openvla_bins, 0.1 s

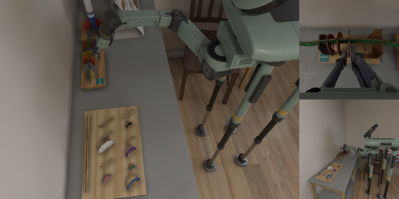R -290 -240 1294, -47 54 70, -13 -83 55, 10. Base. Camera 1065, -2 -55 -84

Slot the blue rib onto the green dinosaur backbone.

128 125 123 128 128 128 21 128 128 128
